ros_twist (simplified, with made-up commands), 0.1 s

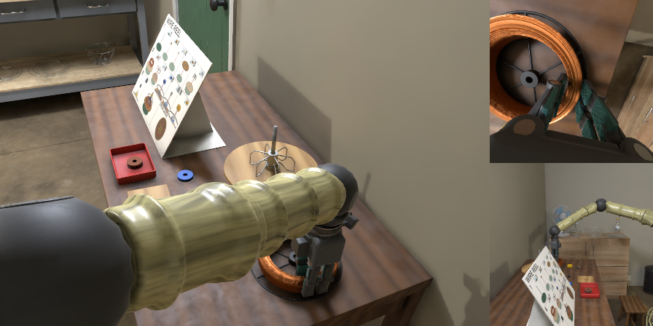R 837 -575 32, 0 0 -100, -50 -87 0, 26. Camera 360 -819 697, 59 54 -60, 70 -72 4

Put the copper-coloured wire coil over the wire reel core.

twist: {linear: {x: 0.000, y: 0.004, z: 0.049}, angular: {x: 0.00, y: 0.00, z: 0.00}}
gripper: {position: 0.016}
